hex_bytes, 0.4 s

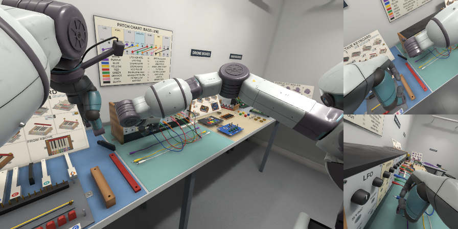R -87 392 721, -3 92 39, 74 -24 63, 0, tips 24 46 133, 27 69 136, 9 55 80. L -180 211 365, 26 96 -9, 52 -22 -82, 8, tips 24 -38 133, 26 -79 136, 8 -54 93. Base. Camera 450, 3 36 93, 100 -7 0

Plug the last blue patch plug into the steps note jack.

8177FE80B800800800FF47FD7B68277FD83481C80080D7F5800800800800800800EFB800800800800800800800800800800800800
